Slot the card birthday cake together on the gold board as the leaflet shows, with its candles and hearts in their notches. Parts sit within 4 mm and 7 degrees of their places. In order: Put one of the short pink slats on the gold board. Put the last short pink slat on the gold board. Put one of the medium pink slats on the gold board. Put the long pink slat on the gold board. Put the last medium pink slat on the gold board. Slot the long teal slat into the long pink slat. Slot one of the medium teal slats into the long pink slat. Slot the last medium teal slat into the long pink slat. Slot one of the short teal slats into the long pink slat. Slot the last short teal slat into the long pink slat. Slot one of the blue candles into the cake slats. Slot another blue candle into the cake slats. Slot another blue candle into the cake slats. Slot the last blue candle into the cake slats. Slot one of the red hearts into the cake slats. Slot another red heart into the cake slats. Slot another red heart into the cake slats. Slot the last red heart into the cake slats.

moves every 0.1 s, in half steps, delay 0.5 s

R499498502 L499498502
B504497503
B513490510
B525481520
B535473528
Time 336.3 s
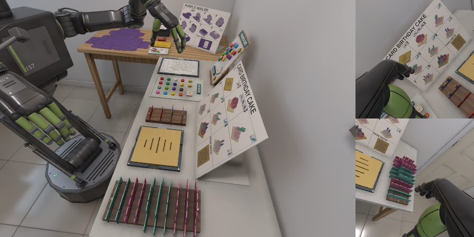C544 R424584323500600500593500462096t515488623i521606624m504606625r487607622l472604602e346573297 L491572417500600501407500538096t515512623i521394624m504394625r487393622l472396602e446566486

B542468533
B545466534
B543467533
B536472528
B526480521
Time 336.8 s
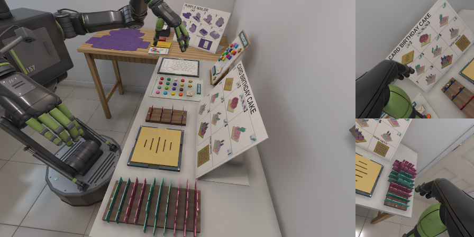C544 R433583321500600499594500466096t515488623i521606624m504606625r487607622l472604602e353573291 L495571417500600500406500533096t515512623i521394624m504394625r487393622l472396602e448566483

B514490511
hold
hold
hold
hold
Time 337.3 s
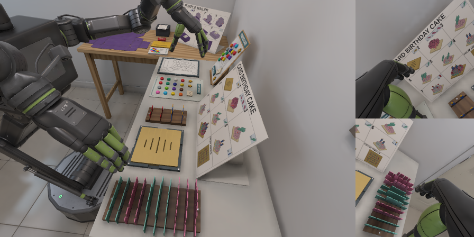C544 R461585306499600500597501477096t515488623i521606624m504606625r487607622l472604602e385573270 L512572410499600501403499522096t515512623i521394624m504394625r487393622l472396602e456566472

hold
hold
hold
hold
hold
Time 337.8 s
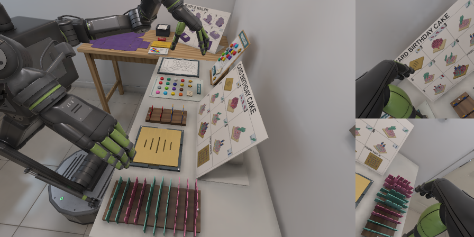C544 R462584308500600499598500479096t515488623i521606624m504606625r487607622l472604602e390573267 L511571412500600500402500521096t515512623i521394624m504394625r487393622l472396602e457566471

hold
hold
Ri501500500r500492501l500499501
Ri502500500m501500500r500462496l502480507
Rm502500500r502437471l505448498
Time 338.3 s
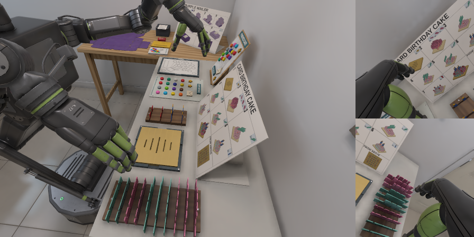C544 R463584307499600500598500478096t515488623i521606624m504606625r487607622l472604602e390573267 L512572411500600501402500521096t515512623i521394624m504394625r487393622l472396602e457566470

Ri502500500m502500500r502447450l507438471
Rr502474451l505459452
Rr501495473l502486462
Rl500500482
hold
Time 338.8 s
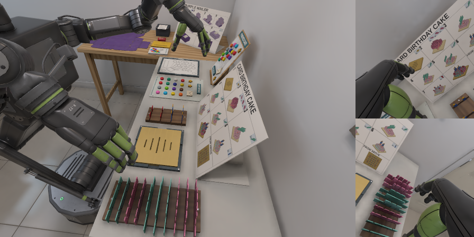C544 R463584307499600500598500478096t515488623i522605624m504606625r487593623l472599605e390573267 L512572411500600501402500521096t515512623i521394624m504394625r487393622l472396602e457566470

R499500502t500511501i500485501m500488500r500501499l501501498
R499500502500500497500t500512501r500501499
R500502500500498497500t500514501i500488500m500488500
R498502499500498497500t500512500i500490500m500488500
R500504500500498497500t500513500i500488500m500488500
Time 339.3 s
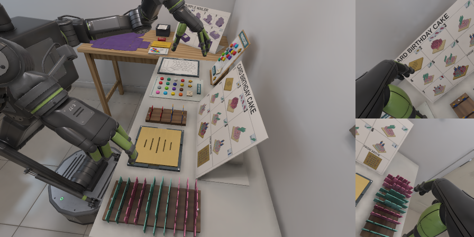C544 R463584307499600500598500478096t515488623i524605624m506606625r490539567l478538561e390573267 L512572411500600501402500521096t515512623i521394624m504394625r487393622l472396602e457566470

R500508500498498496500t500512500i500488500m500488500
R500516500499498494500t500511500i500488500m500488500
R501526498499498494500t500510500i500488500m500488500
R502532497499498494500t500509500i500487500m500488500
R501534498499496494500t500509500i500487500m500488500
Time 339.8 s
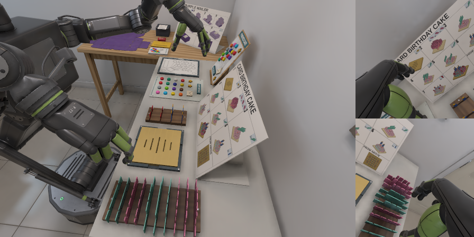C544 R464585306501600499598499479067t515506624i524586626m506589625r490540567l479539560e389574266 L512572411500600501402500521096t515512623i521394624m504394625r487393622l472396602e457566470

R501534498499496494500t500510500i500494500m500488500
R501534498499498494500t500511500i500495500m500494500
R501534498500498493500t500501500m500499500
R501534498500498493500t501506498i499494498m500496498r500500499l500500499
R501536498498496493500t500503500i500499500m500498500
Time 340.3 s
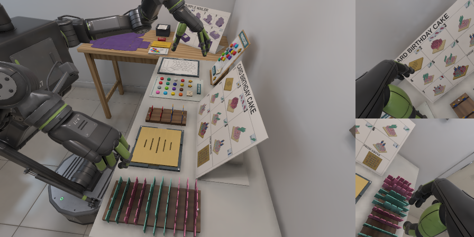C544 R465591306505600499598494481034t515520625i524568626m506571626r490540567l479539560e386577265 L512572411500600501402500521096t515512623i521394624m504394625r487393622l472396602e457566470

R501534498498496493500t500508498i499497499m500496499r500500499
R503534500499496494500t501512497i499496499m500495498r500500497l500500498
R501536498499498494500t500500501i500502500m501500500r500500501l500500501
R501536498499498494500m500502501r500500501l500500501
R501536498500498493500t499494502i501504501
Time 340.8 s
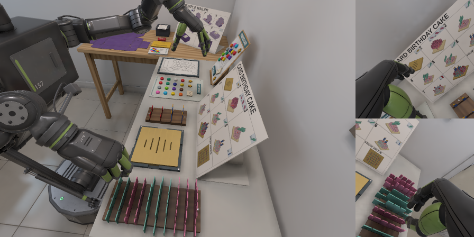C544 R466601305511599499598489484014t515530624i524558625m506561625r490540566l479539560e380581263 L512572411500600501402500521096t515512623i521394624m504394625r487393622l472396602e457566470

R502534497499496492500
R501534498498496493500
R501532498499498494500
R501532498499498494500
R501530498499498494500
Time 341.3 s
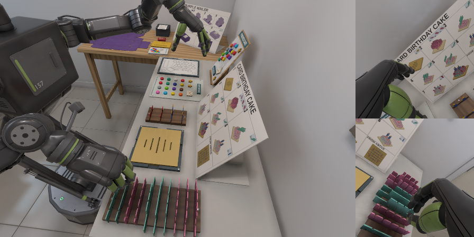C544 R467613304517599498598483488008t515536624i523559625m506559625r490540566l479539559e375584262 L512572411500600501402500521096t515512623i521394624m504394625r487393622l472396602e457566470

R501528498499498494500
R500526500
R500522500500498497500
R500516503
R499512502
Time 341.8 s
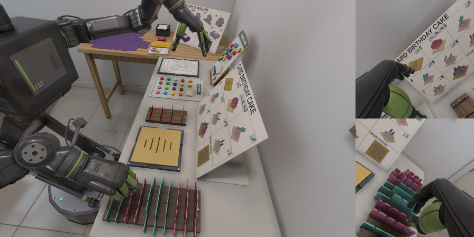C544 R468623303523597498597477490010t515535624i524559625m506559625r490540566l479539560e371587262 L512572411500600501402500521096t515512623i521394624m504394625r487393622l472396602e457566470

R499512502
R500510500498500499500
R499506502
R499502502
hold
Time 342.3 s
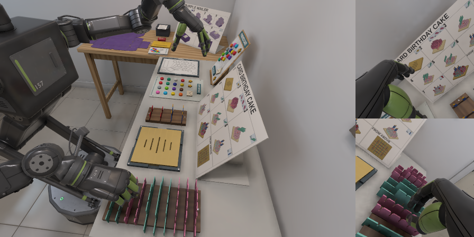C544 R469629303526597498596474492010t515534624i524559625m506559625r490540566l479539560e369589262 L512572411500600501402500521096t515512623i521394624m504394625r487393622l472396602e457566470

hold
hold
hold
R496496502
hold
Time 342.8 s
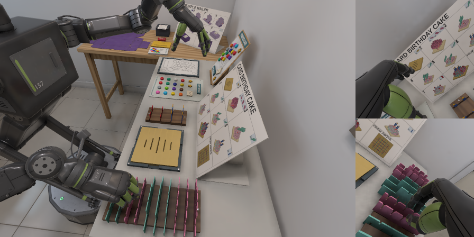C544 R469631303526597497596474492010t515534624i524559625m506559625r490540566l479539560e369590262 L512572411500600501402500521096t515512623i521394624m504394625r487393622l472396602e457566470

hold
R499496502
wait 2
R500510503501500498500
R502524504
R500528503
R499522502
R498518503
R498514503
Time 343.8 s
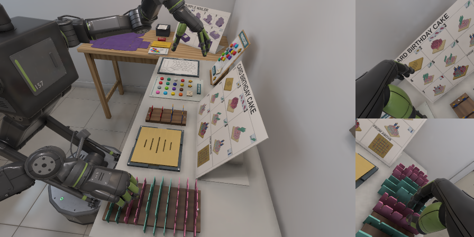C544 R469631303526597497596474492010t515534624i524559625m506559625r490540566l479539560e369590262 L512572411500600501402500521096t515512623i521394624m504394625r487393622l472396602e457566470

R499508502
hold
hold
Rt500505500i500495500m500495500
hold
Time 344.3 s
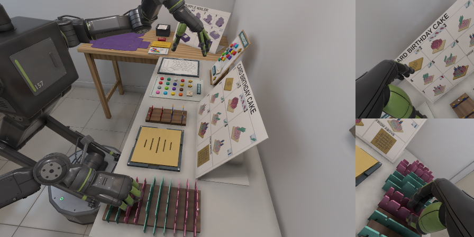C544 R469638303527596498596473492010t515534624i524559625m506559625r490540566l479539560e369593263 L512572411500600501402500521096t515512623i521394624m504394625r487393622l472396602e457566470

Rt500505500i500495500m500495500
Rt500505500i500494500m500495500
Rt500503499i499498499m500499499
Rt501508497i499497498m500497498r500500498l500500498
Rt501514494i498495497m500495497r500500497l501500497
Rt502514494m500494497
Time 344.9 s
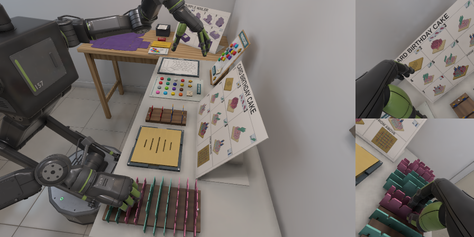C544 R469639303527596498596473492003t515538624i524556626m506556625r490540566l479539560e369593263 L512572411500600501402500521096t515512623i521394624m504394625r487393622l472396602e457566470

Ri498493497r500500497l501501497
Rt501513496m499493497r500500497
Rl500500498
Ri499494498m499494497r500500497l500500498
hold
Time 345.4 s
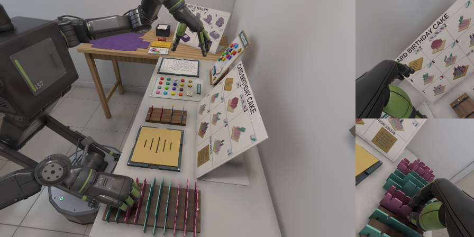C544 R469639303527596498596473492000t515540624i524554625m506554625r490540564l479539558e369593263 L512572411500600501402500521096t515512623i521394624m504394625r487393622l472396602e457566470

R499494502t502513495r500501497l500501498
R499482502
R499468504
R501464526502498501500r500501499l500501498
R501466553505500504500
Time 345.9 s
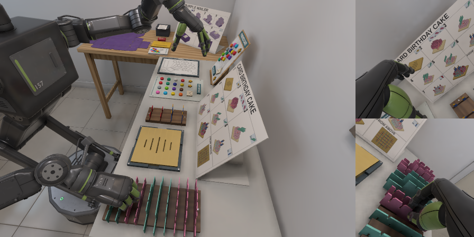C544 R469639303527596498596473492000t515541624i523554625m506553625r490540560l479540554e369593263 L512572411500600501402500521096t515512623i521394624m504394625r487393622l472396602e457566470

R501476583505500506500
R504486602505500506500r499501499e577522527
R504492610504500508500
R504492610504500508500
R503494611507500508500
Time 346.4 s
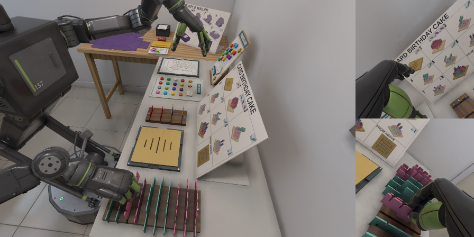C544 R470633307526597499596474492000t515541624i524554625m506553625r490541557l478541551e371592263 L512572411500600501402500521096t515512623i521394624m504394625r487393622l472396602e457566470

R502494608507500508500
R501494603505498506500
R503496594505498506500
R501506566504500505500
R500516534
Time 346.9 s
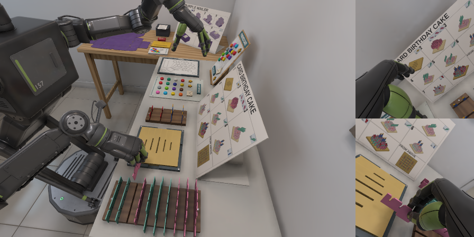C544 R471630332520598503598481491000t515541624i524554625m506553625r490542556l478542551e391599271 L512572411500600501402500521096t515512623i521394624m504394625r487393622l472396602e457566470

R498512513
hold
hold
hold
hold
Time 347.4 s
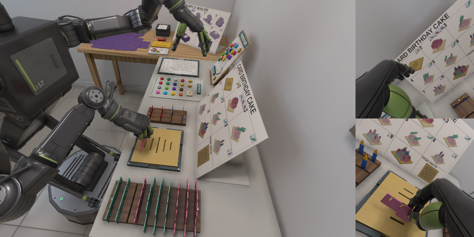C544 R472630357514599507599487491000t515541624i524554625m506553625r490542556l478542551e410603287 L512572411500600500402500521096t515512623i521394624m504394625r487393622l472396602e457566470

hold
hold
R498500499
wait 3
R497498498
R494502498500498497500
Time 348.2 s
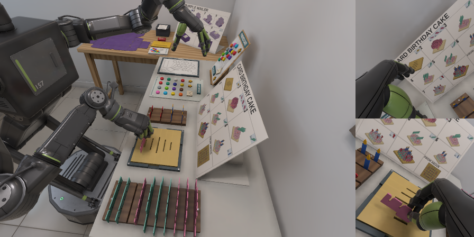C544 R472632359514599508599487491000t515541624i524554625m506553625r490542556l478542551e411605288 L512572411500600500402500521096t515512623i521394624m504394625r487393622l472396602e457566470

R494506498496498495500
R495506496496498495500
R497506498498498496500
R497506500
R497508500
R497508500
R498506499t500512495r500501499
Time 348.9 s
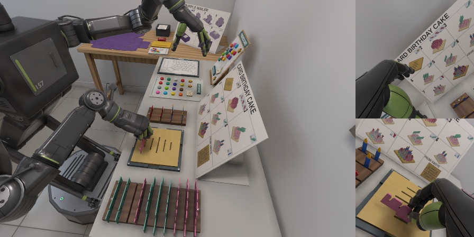C544 R471633358515599507599485492000t515541624i524554625m506553625r490542556l478542551e410605287 L512572411500600500402500521096t515512623i521394624m504394625r487393622l472396602e457566470

R498502499
R498502499498500499500
R497502500496500499500
R498504503492500501500
R498506506489500502500
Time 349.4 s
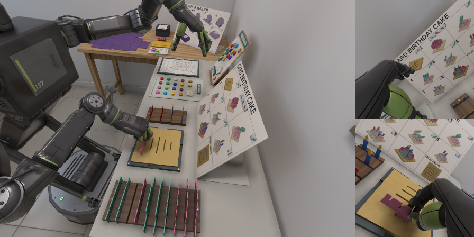C544 R471636358517598506598483493000t515541624i524554625m506553625r490542556l478542551e409606287 L512572411500600500402500521096t515512623i521394624m504394625r487393622l472396602e457566470

R498506506490500500500
R499506504
R499504502497500500500
hold
hold
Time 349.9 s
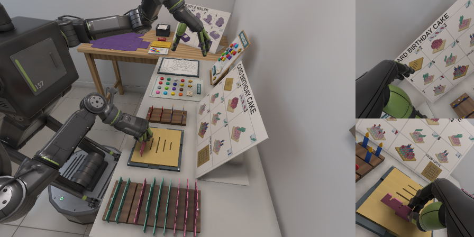C544 R471637358517598504598483493000t515541624i524553625m506553625r490543556l478542550e409607288 L512572411500600500402500521096t515512623i521394624m504394625r487393622l472396602e457566470

Rt501509497i499495498m500496498
Rt500503499i500498499m500499499
Rt500499500i500501500m500501500
Rt500497500i500503500m500503500
Rt500496500i500504500m500504500
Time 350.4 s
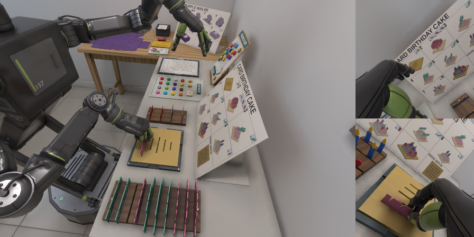C544 R471639359517599498598483494000t515541624i524553625m506553625r490543556l478542550e411607290 L512572411500600500402500521096t515512623i521394624m504394625r487393622l472396602e457566470

hold
Ri500503500r500498502l500499502
Rt500499500m500502500r500499504l500499503
Rt500499500r500497505l501498506
Rr500499506l500500504
Rr500500504l500500502
Rr500500504l500500502
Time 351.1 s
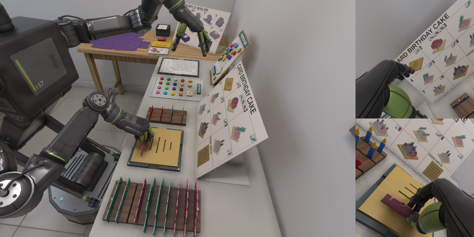C544 R471639359516599498598483494006t515536624i524557625m506557625r490543556l478542550e411607290 L512572411500600500402500521096t515512623i521394624m504394625r487393622l472396602e457566470

Rr500500502
Rm500500501r500500502
R498496499l500500502
R498480499r500500501
R498464493l501500501
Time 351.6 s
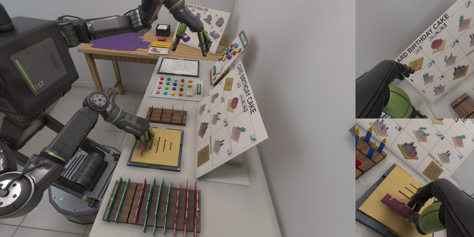C544 R471639359516599498598483494009t515535624i524559625m506559625r490541563l478540556e411607290 L512572411500600500402500521096t515512623i521394624m504394625r487393622l472396602e457566470

R501462468501500496500l501499501
R503470438499500492500
R503482411499502487500e436488438
R504494396499502487500
R505498392499500487500
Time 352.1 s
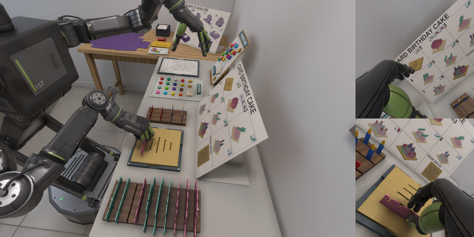C544 R471637359516599498598483494009t515535624i524559625m506559626r490540565l478540559e412606290 L512572411500600500402500521096t515512623i521394624m504394625r487393622l472396602e457566470

R506498390501500486500
R505500395501502486500
R506498393498502486500
R506498400498502486500
R505500409499502487500
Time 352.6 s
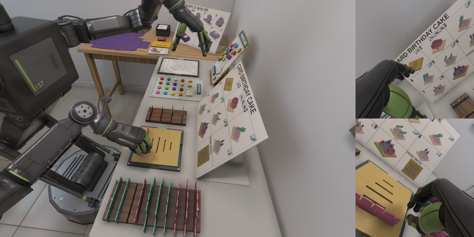C544 R473631338525597497597475494009t515535624i524559625m506559626r490540566l479539560e399601277 L512572411500600500402500521096t515512623i521394624m504394625r487393622l472396602e457566470

R502510440500500493500
R500518466
R499514487500500497500
hold
hold
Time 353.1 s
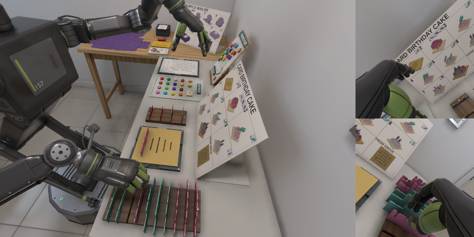C544 R475631309537593497592462492009t515535624i524559625m506559626r490540566l479539560e376594265 L512572411500600500402500521096t515512623i521394624m504394625r487393622l472396602e457566470

hold
hold
hold
R499496504
hold
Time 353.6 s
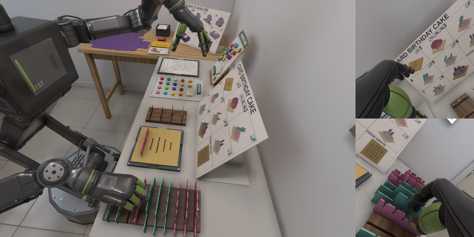C544 R476634302540591497591460492009t515535624i524559625m506559626r490540566l479539560e370593263 L512572411500600501402500521096t515512623i521394624m504394625r487393622l472396602e457566470

R499498504
hold
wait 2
R498508499
R498520499499500502500
R499522502
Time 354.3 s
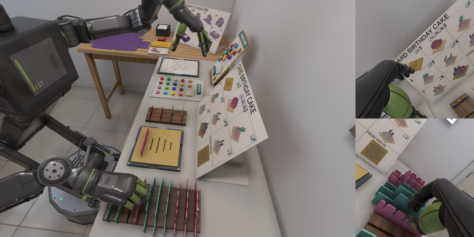C544 R476634303540591497591460492009t515535624i524559625m506559626r490540566l479539560e370593263 L512572411500600501402500521096t515512623i521394624m504394625r487393622l472396602e457566470

R499518502
R499510502
hold
hold
Rt500504500i500496500m500495499
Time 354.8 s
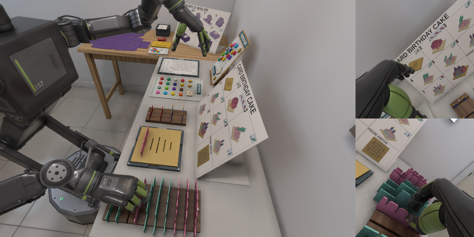C544 R476637302540592497591460492009t515535624i524559625m506559626r490540566l479539560e371594263 L512572411500600501402500521096t515512623i521394624m504394625r487393622l472396602e457566470

Rm500495499
Rt500504500i500496500m500495500
Rt500504500i500495500m500496500
Rt500499500m500501500
Rt500502499i499499499m500499499
Rt501508497i499498498m500497498r500500499l500500499
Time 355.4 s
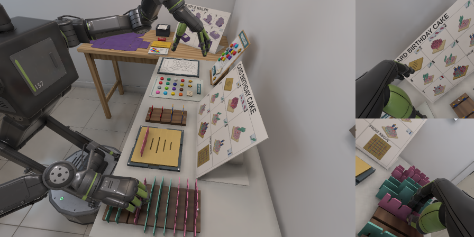C544 R476639302540592497591460492008t515535624i524558625m506558625r490540566l479539560e371595264 L512572411500600501402500521096t515512623i521394624m504394625r487393622l472396602e457566470

Rt502514495i498496498m499494497r500500497l501500497
Rt502514495i499495498m499493497
Ri499494498r500500497l501501497
Rr500500497l501500497
hold
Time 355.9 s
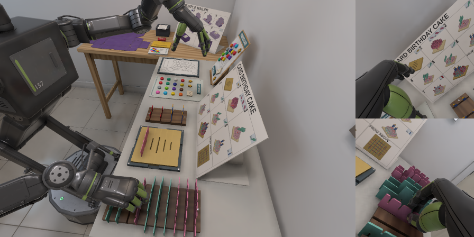C544 R476639302540592497591460492002t515537624i524553626m506555625r490540566l479539560e371595264 L512572411500600501402500521096t515512623i521394624m504394625r487393622l472396602e457566470

Rr500500497l500500498
R499496502
R499482502r500501497l500500498
R499466502
R500446503r500501498l500501498
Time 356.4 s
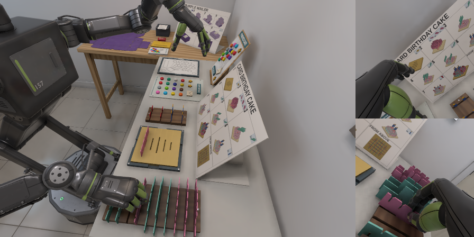C544 R476639302540592497591460492000t515540624i524553625m506553625r490540561l479539555e371595264 L512572411500600501402500521096t515512623i521394624m504394625r487393622l472396602e457566470

R503432512502500501500
R514434538504500505500
R526450569504500508500t501512496r499501499l500501499
R537478589505500511500
R539504598505500514500
R540516601505498514500r500502499l500501500
